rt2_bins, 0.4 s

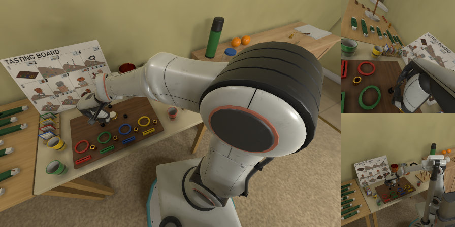R 413 427 60, 3 6 -100, 47 88 7, 0, tips 25 50 154, 27 79 156, 9 64 89, -14 61 79, -31 60 72. Base. Camera 12 145 614, 57 -10 -82, -17 -99 0

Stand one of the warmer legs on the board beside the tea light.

0 128 128 121 128 128 128 255 128 128 128 128 128 128 128 128 128 128 128 128 128 128 128 128 128 128
